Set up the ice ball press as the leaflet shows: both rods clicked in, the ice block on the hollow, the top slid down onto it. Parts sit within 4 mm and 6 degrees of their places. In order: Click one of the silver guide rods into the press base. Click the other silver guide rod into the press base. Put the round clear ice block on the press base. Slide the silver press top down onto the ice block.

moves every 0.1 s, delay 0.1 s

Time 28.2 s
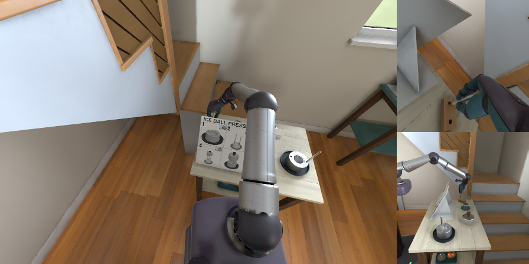C553 R525678409500600500400500495001t516538624i524554625m506553625r490542557l478541552e552584336

R569481485500512500500i499494498
R571483484500512500500m500495498r500501499
R572484484500512500500
R572485484500512500500
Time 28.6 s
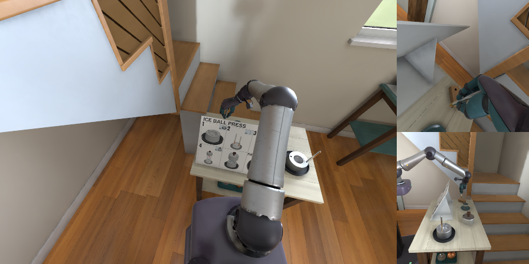C553 R544673406500600500400500506000t516538624i524554625m506551625r490543556l478542551e560579331

R572486483500513500500
R572486482500513500500
R571486480500513500500e527495484
R571487478500513500500
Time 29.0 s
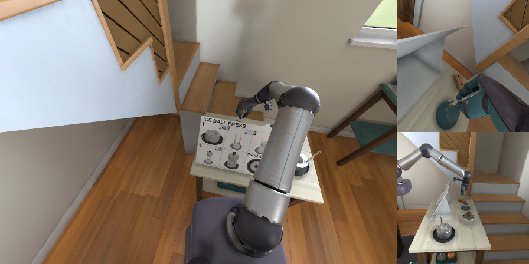C553 R567668401500600500402500520000t516538624i524554625m506552625r490543556l478542551e570575325

R570488475500513500500
R569490472500514500500
R568492468500514499500
R566493464500514499500
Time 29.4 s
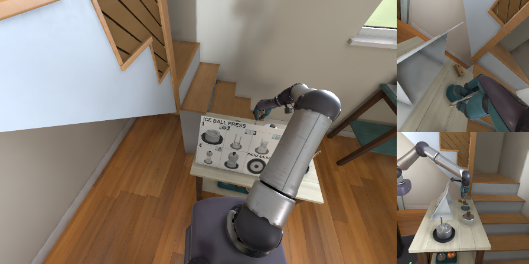C553 R589664394500600500406500534000t516538624i524554625m506552625r490543556l478542551e578573319

R563495461500514500500
R560497456500515500500
R557500452500515500500
R552502447500515500500e517491474
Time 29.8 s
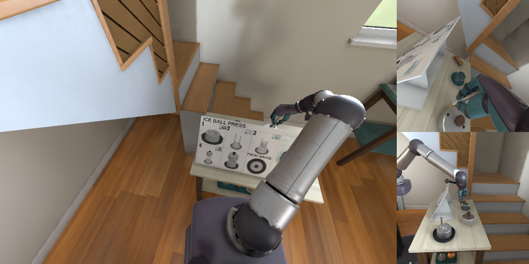C553 R610663382500600500413500549000t516538624i524554625m506552625r490543556l478542551e586571311

R547505443500514500500e515490473
R540507440500514500500
R533511439499513499500
R524519447500510499500
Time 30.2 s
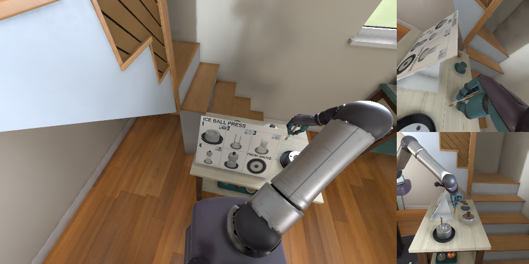C553 R626665365500600500422500562000t516538624i524554625m506552625r490543556l478542551e592568302

R516528457500508500500
R509531473t500509497m500497499
R504529485
R500519494
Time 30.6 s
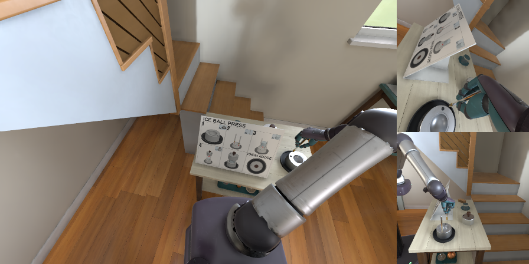C553 R633672350500600500428500570000t516538624i524554625m506552625r490543556l478542551e596568295

hold
R499503498
hold
Rt499510497i498492498m500496498
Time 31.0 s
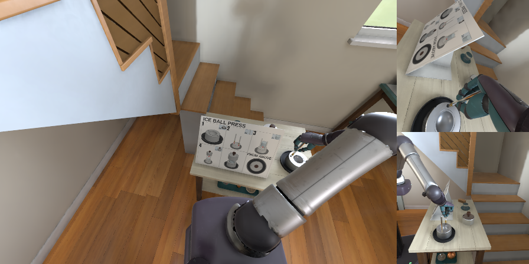C553 R633677349500600500429500570000t516538624i524554625m506552625r490543556l478542551e598570295

hold
hold
hold
hold
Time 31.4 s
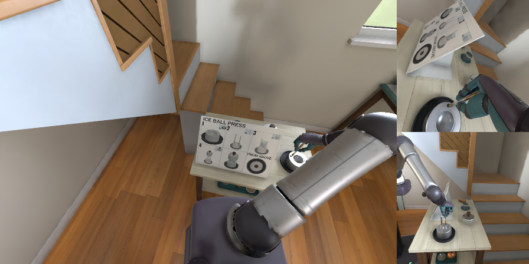C553 R633678349500600500429500570000t515538624i524553626m506552625r490543556l478542551e598570295

Rt502511496i498494497m500495497
R498498499
R497498500
hold
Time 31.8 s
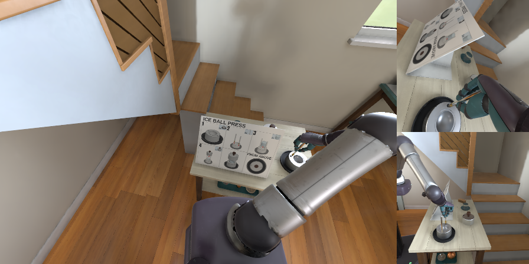C553 R633677349500600500429500570000t515538624i524553626m507552625r490543556l478542551e598570295

hold
R499499499
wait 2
R499500499
R499503499t500511497
R499505499
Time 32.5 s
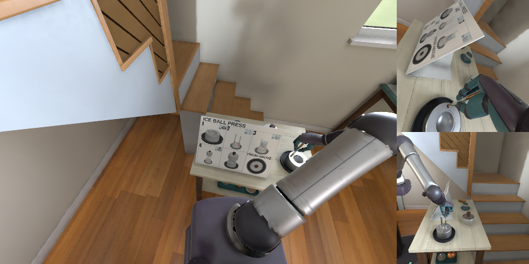C553 R633678349500600500429500570000t516538624i524553626m507552625r490543556l478542551e598570295

R499506499
R499506499
R499506499
R499507499
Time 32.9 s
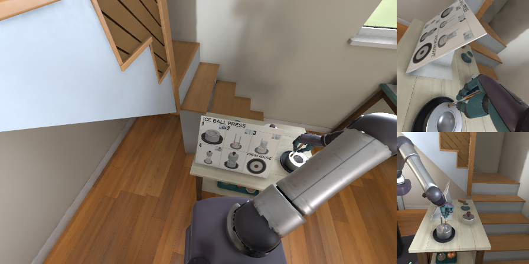C553 R633679349500600500429500570000t516538624i524553626m507552625r490543556l478542551e599571296

R499506499
R499504499
hold
hold
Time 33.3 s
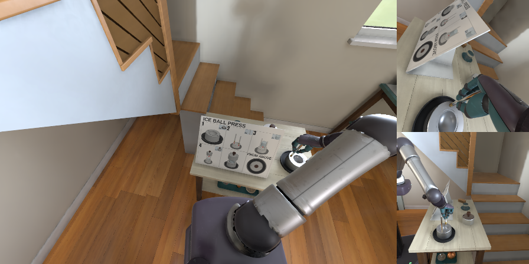C553 R632682349500600500429500570000t516538624i524554626m507552625r490543556l478542551e599573296

Rt499511496
hold
hold
R499503499
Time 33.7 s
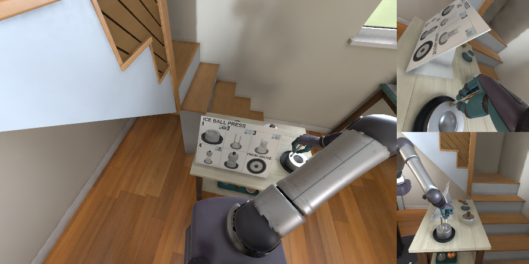C553 R633682349500600500429500570000t515538624i524553626m507552625r490543556l478542551e599573296

R500507498
R500510498
R500510499
R499510499
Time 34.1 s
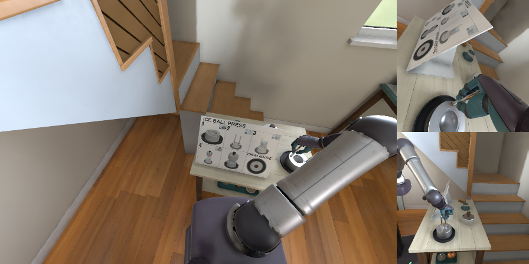C553 R633684349500600500429500570000t515538624i524553626m507552625r490543556l478542551e600574296

R499510499
R499510499
R499511499
Ri499495498
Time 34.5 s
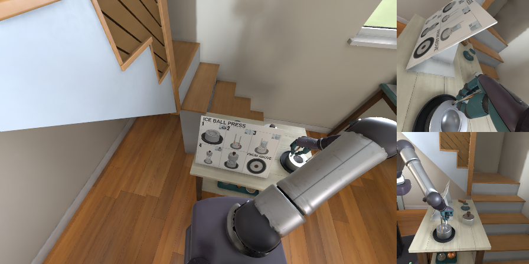C553 R633687349500600501429500570000t515538624i524553625m507551625r490543556l478542551e601576297

hold
R499505498m499497499
R499502498
R499498499
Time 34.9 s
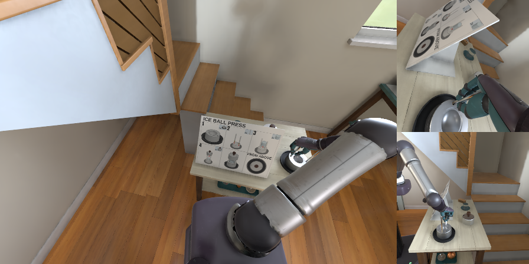C553 R633687349500600501429500570000t514538624i524553625m506550624r490543556l478542551e602576297

R499496499
R499495500
hold
hold
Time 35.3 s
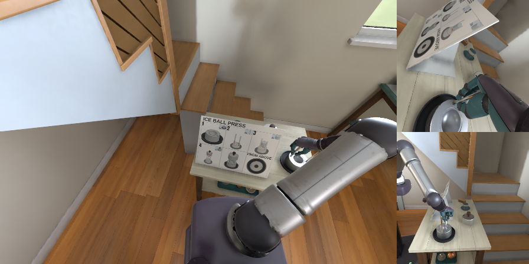C553 R633687349500600500429500570000t514538624i524553625m506550624r490543556l478542551e601575296

hold
hold
R499499499t502511496i498494498m500498499
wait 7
Rt501508497i498495498
Rt500502500i500499500m500499500
Rt500499500i500501500m500501500
Rt500497500i500503500m500504500
Rt500495500i500507500m500507500r500500501
Rt501492499i501510499m500513500r500499502l500498504
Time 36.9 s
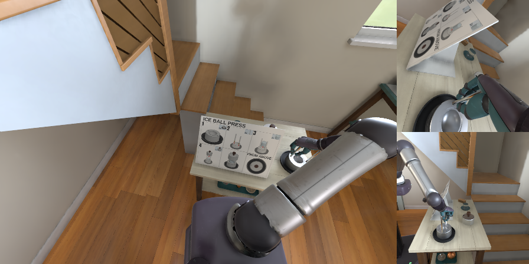C553 R633687349500600500429500570006t514535624i524557626m506554624r490543556l478542551e601576296

Rt501495500i500507499r500498506l500499503
Ri499503500m501505501r500499504l501498504
R499497499t500494501i499506501m501506501r500497504l501498503
R499487499r500498503l501499503
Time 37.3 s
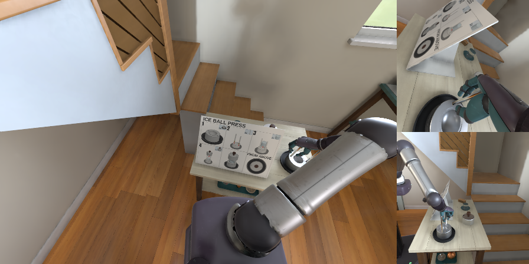C553 R633687349500600500429500570020t515529624i524564625m506564625r490541561l479539555e601576296

R499473499t500496500i500504500m500504500r500499503
R499456499l500500502
R499445499r500501502
R499438499
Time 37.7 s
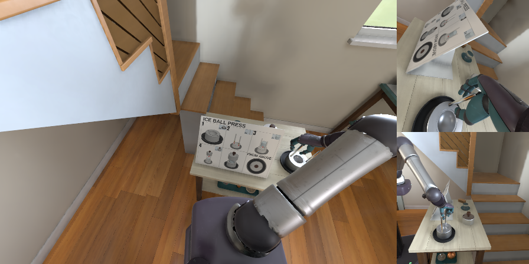C553 R633678349500600500429500570029t515525624i524569626m506569625r490539564l479539558e599572295

R499440499l500501501
R499450499
R499463499
R498477499
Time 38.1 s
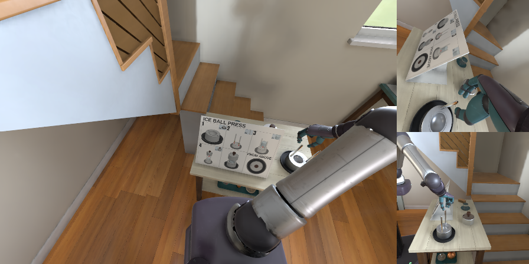C553 R633659349500600500429500570030t515525624i524569626m506569625r490540566l478539560e593561291

hold
hold
hold
hold
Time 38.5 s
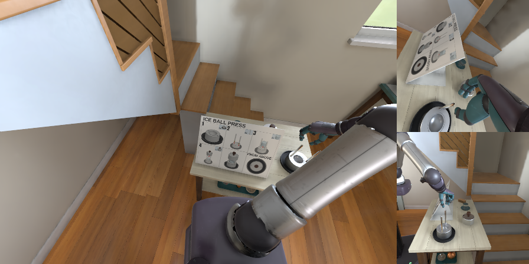C553 R633656349500600500429500570030t515525624i524569626m506569625r490540566l478539560e592560291

hold
Rt500495501i499506501m499495497
Rt500483502i497519502m499483485
Rt500472500i496529500m499475465
Rt501471498i495527497m500483462
Rt500480497i494516496m501494469
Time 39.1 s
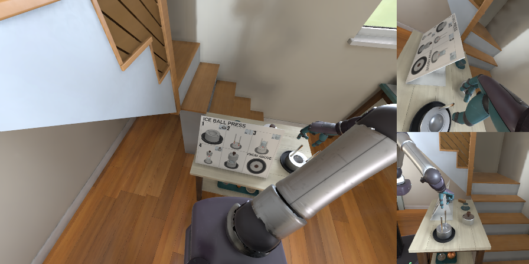C553 R633656349500600500429500570047t515508626i521589628m505550606r490540566l478539560e592560291

Rt500490498m501500485
Rm501500493
hold
Rt500502501i500498501
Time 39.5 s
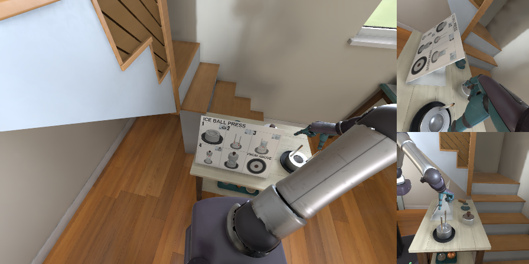C553 R633656349500600500429500570072t515488623i515605624m506544575r490540566l478539560e592560291

R497499506t500509502i500489502
R493499516500498500500t500511501i500490501
R485500532500496500500t500506500i500494500
R476502546500494500500i500497500e493511526
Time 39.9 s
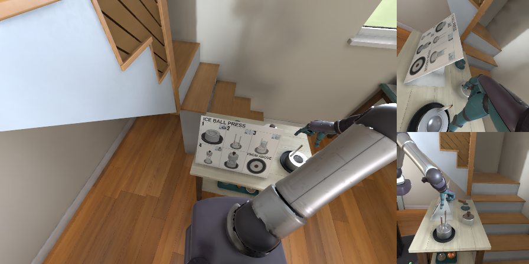C553 R632656352500600500428500570058t515496624i515595625m507544574r490540566l478539560e592560292

R465505554500492500500
R458508557500491499500t500499499
R452510556500491499500t500501499
R448512554500491500500t500501500i500499500
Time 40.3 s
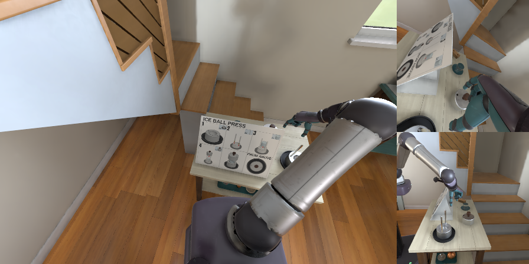C553 R620659371500600500422500562056t515498624i515593626m507544574r490540566l478539560e588565303

R444514551500491500500t500506501i500494501m500500498r500500499l501500499
R442516548501492500500t500501500i499500500m499500500r500500501l501500500
R440517545501492500500t500504500i500497500m499500500r500501500
R439517543501492500500t500507500i500494500m500500498r500501498l500500498
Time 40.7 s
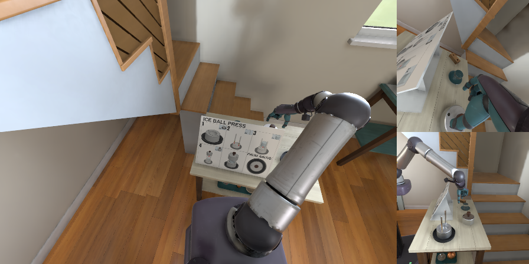C553 R602664387500600500416500555051t515501625i515590626m506544574r490540566l479539559e583570312

R438518542500491500500t500511500i501489500m501500497r500500497
R438519540500491500500t500497500i500505500m500500501r500499501l500500501e475521532
R437521539500492500500i500509499r500500502l500500502
R437522537501492500500r500500502
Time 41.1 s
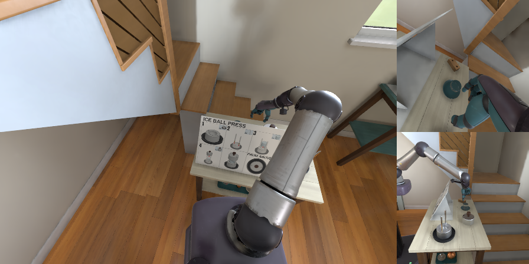C553 R583670401500600499411500546048t515503625i515590626m506544574r490540565l479539559e576576322

R443528532501493500500
R453536526501494500500
R467539518500496500500
R480537510
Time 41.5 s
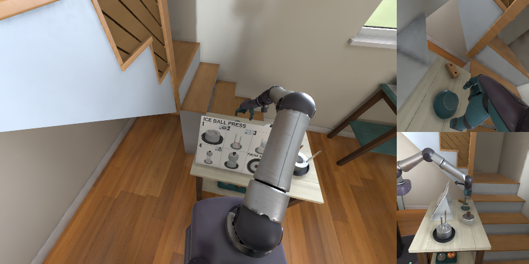C553 R567680410500600499408500540052t515501625i515592625m506544574r490540566l479539560e570585330

R491526504
R497515500501499500500
hold
hold
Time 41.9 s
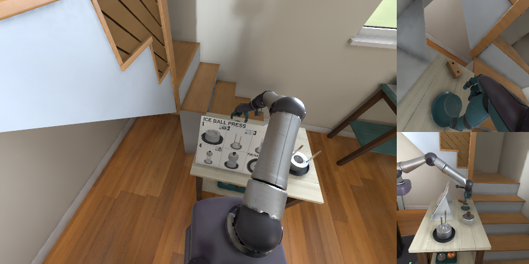C553 R564687411500600499408500539052t515501625i515592625m506544574r490540566l479539560e570590332

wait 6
R501499499
hold
hold
hold
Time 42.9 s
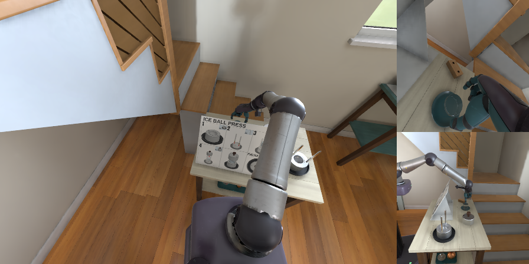C553 R565687411500600500408500538052t515501625i515592625m506544574r490540566l479539560e570590332

R500500499t500499499i500497500
R500507500500501500500t500503499i500495500
R500515500500502500500t500504500
R499523500t500503500i500496500
R500527500t500503500i500499500
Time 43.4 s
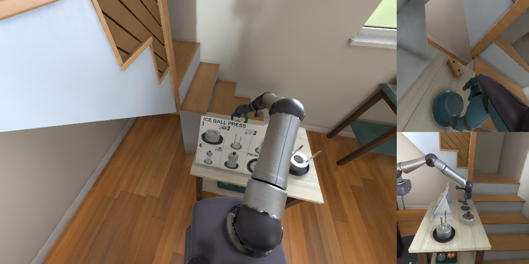C553 R565690412500600500408500539047t515504624i515588625m506544574r490540566l479539560e570591332

R500526499
R500522499
R500514499
hold
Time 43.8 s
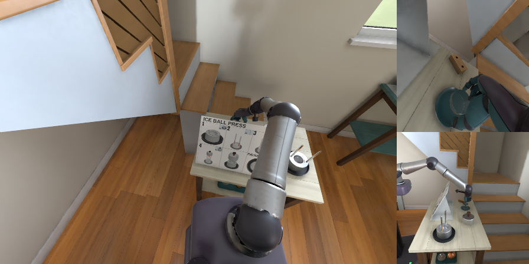C553 R565699412500600499408500540044t515506624i515587625m506544574r490540566l479539560e571598334

hold
Rt500505500i500494500
hold
Rt500505500i500494500
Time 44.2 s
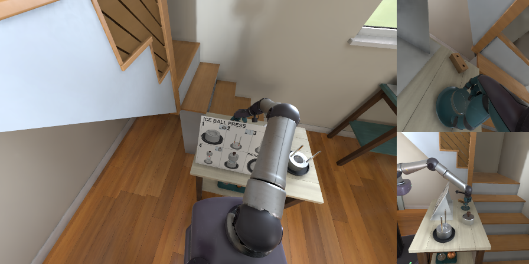C553 R565700412500600500408500540040t515508624i515583625m506544574r490540566l479539560e571599334

Rt500505500
Ri499500500
Rt500502500i500496500
Rt500504500i500493500m500500497r500500497l500500498
Ri501493500
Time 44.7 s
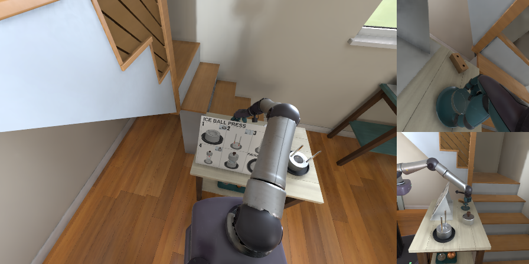C553 R565700412500600500408500540036t515512624i515581625m506544574r490540566l479539560e571599334

Rt501506500i501493500m500500497r500500497l501500497
Rm501500497r500500497
Rm501500497r500500497l500500498
Rt500506500m500500497l500500498
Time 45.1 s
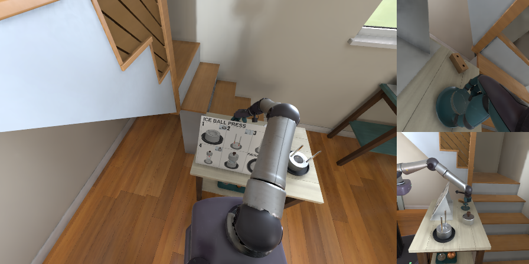C553 R565700412500600500408500540035t515511624i515580626m506544570r490540562l479540557e571599334

hold
Rt500508499i500492499r500501499l500501499
Rt501515498i501486498m500500499l500501499
Rt501521497i502479496m500500498r499501498l500501498
Rm500500497
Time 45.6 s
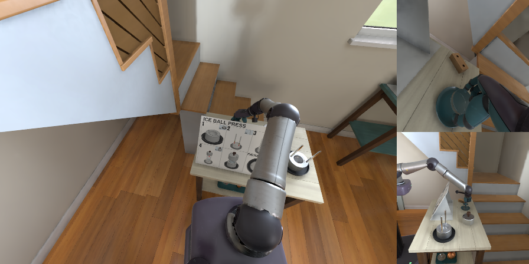C553 R565700412500600500408500540034t515512624i515579625m506544567r490541560l478541554e571599334

Rt501522497i502478496r500501498l500501498
R500493499m500501498r500501498l500501498
R500484499500501500500
R502470499
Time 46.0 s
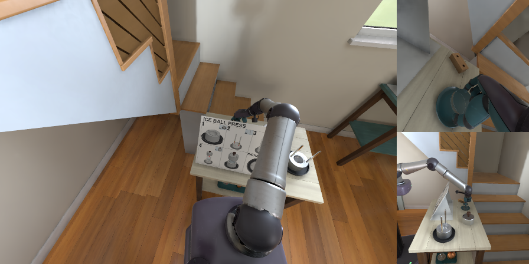C553 R565699412500600500408500540034t515512624i515579625m506544564r490542557l478542552e571598334

R505458498500502500500
R515451496500505500500e500467489
R525449493500508500500e503466486
R536450488500511500500
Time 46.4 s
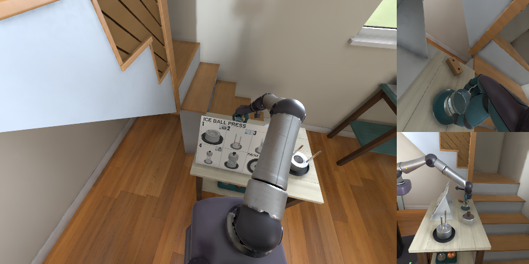C553 R567687411500600500410500543034t515512624i515578625m506545563r490542556l478542551e571587330

R544452483500513500500
R549455477500515500500
R551458472500516500500
R552461467500517500500
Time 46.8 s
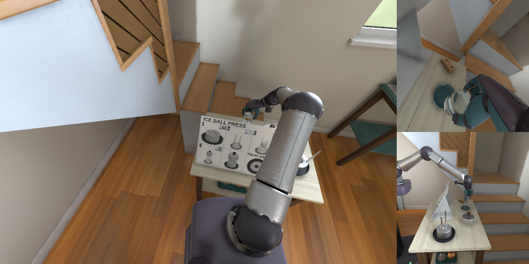C553 R579673407500600500416500554034t515512624i515578625m506545563r490542556l478542551e574578324

R552464463500517500500
R551467460500517500500
R550470457500516500500
R549473454500516500500e506473469
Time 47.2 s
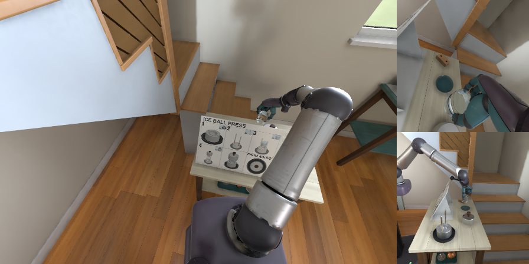C553 R596662396500600500427500569034t515512624i515578625m506545563r490542556l478542551e578567314

R548475452500516500500
R547477450500516500500
R546478449500516500500
R546480447500516500500
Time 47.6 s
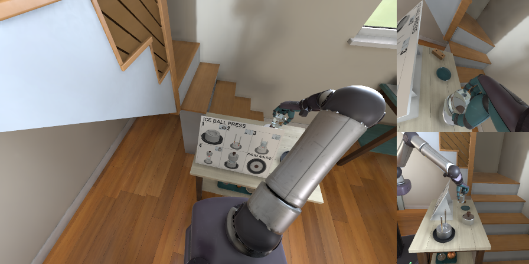C553 R613653380500600501443500582034t515512624i515578625m506545563r490542556l478542551e581557301

R545482446499516500500
R544484445499515500500
R543485445500515500500
R541488446500514500500
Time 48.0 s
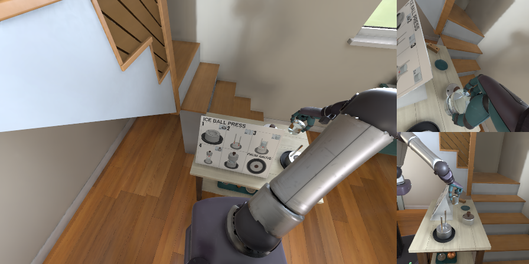C553 R628648363500600500458500591034t515512624i515578625m506545563r490542556l478542551e582552292

R538494450500513500500
R530505459500511500500
R522517470500508500500
R513523481500505500500
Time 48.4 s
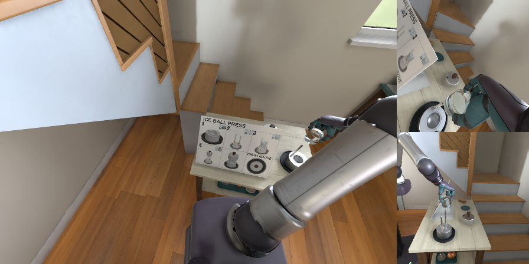C553 R640647348500600501471499596034t515512624i515578625m506545563r490542556l478542551e585552286

R506523490
R502515495
hold
hold
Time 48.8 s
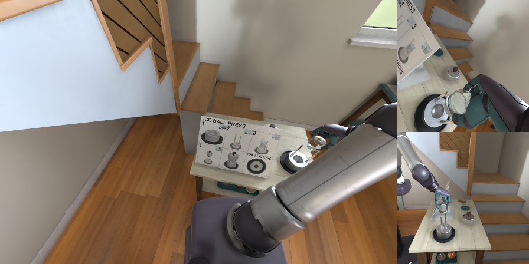C553 R642653345500600500474500597034t515512624i515578625m506545563r490542556l478542551e587553286

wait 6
R498498499
hold
hold
Rt500522496m500500499r500501499
hold
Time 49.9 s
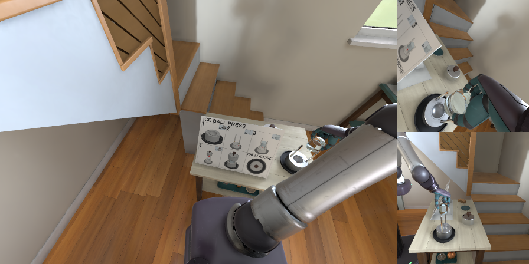C553 R642654345500600500474500597034t515512624i515578625m506545563r490542556l478542551e588554286

hold
R498510499
R498522499e506509507
R498536499
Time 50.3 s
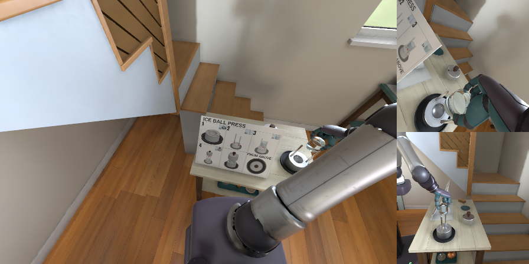C553 R642657345500600500474500597034t514513624i515579625m506545562r490543556l478542551e589555286

R499544499
R499549499
R499551498
R499550499
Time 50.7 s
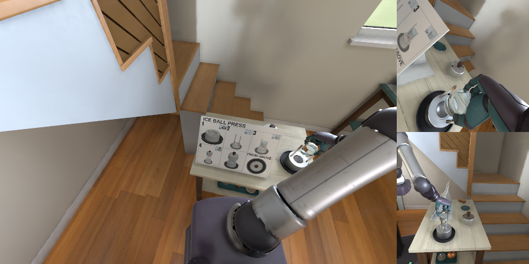C553 R642672345500600500474500597034t514513624i515579625m506545562r490543556l478542551e594561289

R499546499
R499536499
R498525498
R498513499
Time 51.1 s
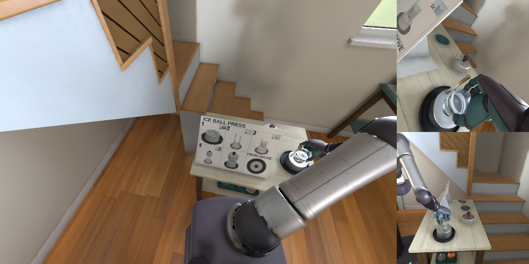C553 R642685345500600500474500597034t514513624i515579625m506545562r490543556l478542551e600569290

hold
R499502499
R499500499
hold
